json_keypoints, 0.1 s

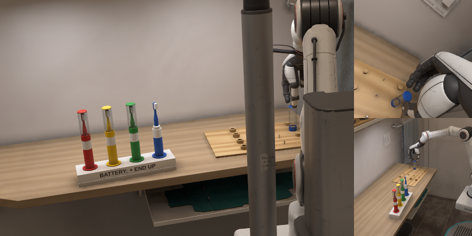R 737 -113 122, 0 0 -100, 100 -9 0, 35, tips 22 38 176, 34 94 178, 9 95 178, -14 57 94, -30 56 84. Camera -914 320 639, 95 -2 -31, -4 -100 -8
{"arm": {"points": [737.5, -113.5, 242.1, 709.6, -110.8, 122.2, 764.6, -115.6, 122.0], "thumb": [21.7, 38.1, 176.5], "index": [34.0, 94.2, 177.9], "middle": [9.4, 94.9, 178.0], "ring": [-14.0, 57.3, 94.0], "little": [-30.0, 55.6, 84.2]}}

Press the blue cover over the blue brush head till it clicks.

{"arm": {"points": [737.9, -114.3, 235.2, 709.9, -111.6, 115.3, 765.1, -116.3, 115.1], "thumb": [21.8, 38.2, 176.5], "index": [34.0, 94.3, 177.9], "middle": [9.4, 94.9, 178.1], "little": [-29.5, 55.8, 84.5]}}
